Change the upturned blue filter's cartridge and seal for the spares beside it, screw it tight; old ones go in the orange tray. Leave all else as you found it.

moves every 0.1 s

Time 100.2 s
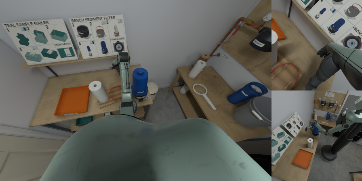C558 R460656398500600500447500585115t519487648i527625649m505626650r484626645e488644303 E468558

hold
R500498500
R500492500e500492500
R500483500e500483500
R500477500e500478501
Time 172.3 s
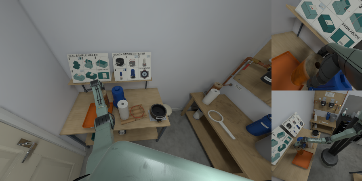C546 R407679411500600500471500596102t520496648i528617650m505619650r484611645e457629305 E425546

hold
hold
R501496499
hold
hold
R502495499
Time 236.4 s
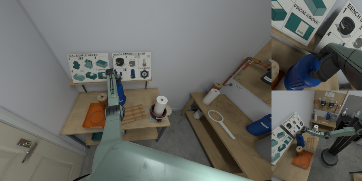C546 R448663430500600500506500600044t519525649i527588650m505588650r484581645e470620317 E425546

hold
hold
hold
R502486497500499500500
R504475497
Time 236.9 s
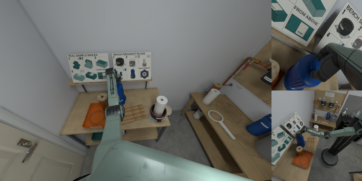C546 R449660429500600500505500600044t519525649i527588650m505588650r484581645e471620316 E425546

R509464496
R514459493500499500500
R519458491500498500500
R523460490
R529462488500499500500
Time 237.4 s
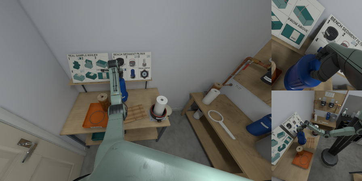C546 R458640426500600501503499600044t519525649i527588650m505588650r484581645e474619318 E425546

R534464487t503540487m501486496
R537468486499498500500
R539471485
R541472485499499500500
R542473486499499500500
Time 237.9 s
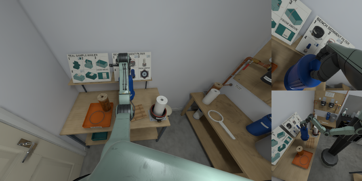C546 R479626419500600500501500600044t519525649i527588650m505589650r484581645e485619319 E425546

R543473487500499500500
R543474487500498500500
R543474487
R543474488499499500500
R543473488499499500500
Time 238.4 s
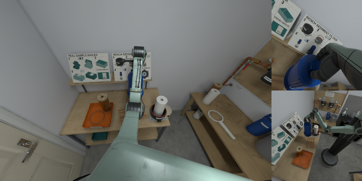C546 R502614413500600500498500600044t519525649i527588650m505589650r484581645e499616321 E425546

R543473488500499500500
R543473488500499500500
R544473487500499500500
R545474485500499500500
R546476484
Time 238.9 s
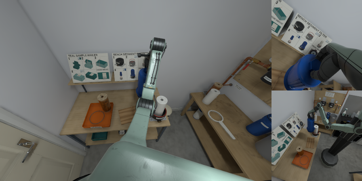C546 R527601407499600500496500600044t519525649i527588650m505589650r484581645e515608321 E425546

R546478482500499499500
R546480480
R546484479
R545486478
R541491479
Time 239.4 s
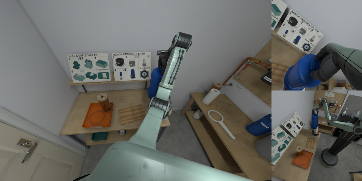C546 R552594397500600500495500600044t519525649i527588650m505589650r484581645e532603318 E425546

R536495482
R529500485500501500500
R522504487
R515506491
R510506494500501500500
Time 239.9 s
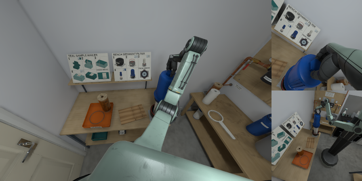C546 R566598391500600500496500600044t518525649i527588650m505589650r484581645e541604312 E425546

R505502496
hold
hold
hold
hold
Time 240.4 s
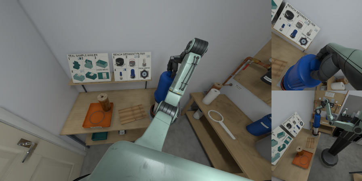C546 R567599390500600500497500600044t518525649i527588650m505589650r484581645e541605311 E425546

R499496498
R499498499
R499501499
R499505499
R500508499
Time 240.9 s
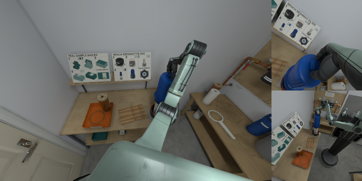C546 R566602391500600500497500600044t518525649i527588650m505589650r484581645e541606311 E425546

R500512499500499500500
R500516498500497500500
R499523498500495500500
R499532498500492500500
R500538499501490500500
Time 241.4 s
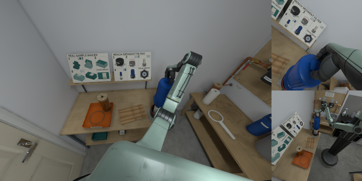C546 R567617391500600500487500599044t518525649i527588650m505589650r484581645e540614307 E425546

R500540499501490500500
R500540499500490500500
R499540498500490500500
R499535498500491500500
R500528498501492500500
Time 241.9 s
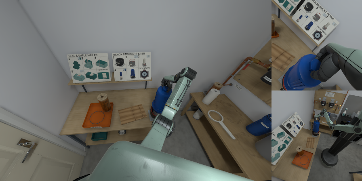C546 R567641391500600500469500595044t518525649i527588650m505589650r484581645e538623301 E425546

R500520498501495500500
R499514498
R499506499
R499501499
hold
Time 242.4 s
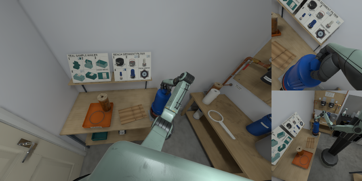C546 R567648391500600500466500594044t518525649i527588650m505589650r484581645e537626299 E425546

Rt505540487m501485495
hold
hold
R500498498
R500500497
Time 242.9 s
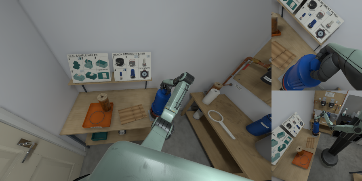C546 R567649390500600500466500594044t519525649i527588650m506588650r484581645e537627299 E425546

R500502497
R500503498
R499505498
R499506498
R499506499
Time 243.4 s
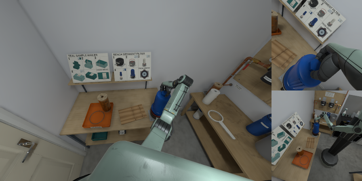C546 R567653390500600500466500594044t519525649i527588650m506588650r484581645e536629298 E425546

R500505499
R500503499
R500500499
R499499499
R499498498
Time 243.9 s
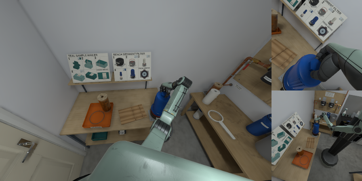C546 R567656390500600500466500594044t519525649i527588650m506589650r484581645e536630297 E425546

R500499498t504541486m500486496
R500500498
R500501498
R500502498
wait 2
R500499500
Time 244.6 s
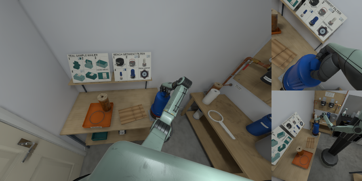C546 R567656391500600501466499594044t519525649i527589650m505589650r484581645e536630298 E425546

R500497501
R500497501500505500500
R500497501500513500500
R500497501500522500500
R500497501500529500500
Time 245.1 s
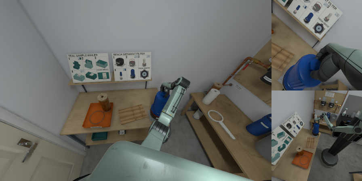C546 R567656391499600500484500599044t519525649i527588650m505589650r484581645e533633296 E425546

R500497501500535499500
R500497501500539499500
R500498501500540499500
R500498501500540499500
R500497501500541499500
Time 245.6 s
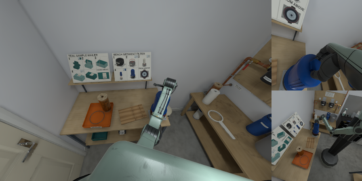C546 R567657391500600500552500585044t519525649i527588650m505589650r484581645e522640295 E425546

R500498501500541500500
R500498501500540500500
R500497501500540499500
R500498501499540499500
R500498501499540500500t505539488i500475494
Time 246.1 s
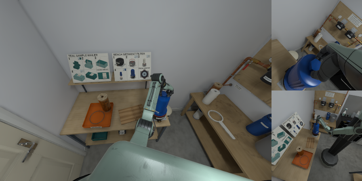C546 R567657391499600500597500525044t518525649i527588650m505589650r484581645e514635304 E425546

R500500500500535500500t503519496i500488498m500493499
R500500500500526499500t501500500i499500500m500499500
R500500500499515500500t501500500i500501500m500501500r500501500
Rt501500500i500501500
R500500500500500500500i500501500m500501500r500502500
